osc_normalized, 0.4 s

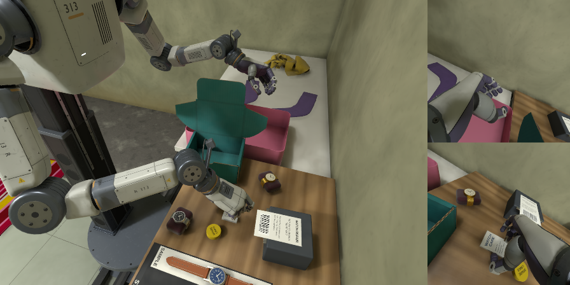R 542 -102 825, 0 17 -98, 100 0 0, 37, tips 15 11 112, 15 83 114, 6 43 74, -10 40 66, -21 39 60. L 553 259 1023, 47 -67 -58, -82 -57 0, 34, tips 15 -22 124, 21 -71 126, 4 -71 125, -12 -72 122, -27 -73 109. Base. Camera 613 -511 1443, -23 71 -66, 95 31 1

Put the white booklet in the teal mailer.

[-0.003, -0.003, -0.104, 0.000, 0.000, 0.000, 0.24, 0.000, 0.000, 0.000, 0.000, 0.000, 0.000, 0.000, 0.000, 0.000, 0.000, 0.000, 0.000, 0.000, 0.000, 0.000, 0.000, 0.000, 0.000, 0.000, 0.000, 0.000, 0.29, 0.000, 0.000, 0.000, 0.000, 0.000, 0.000, 0.000, 0.000, 0.000, 0.000, 0.000, 0.000, 0.000, 0.000, 0.000, 0.000, 0.000, 0.000]
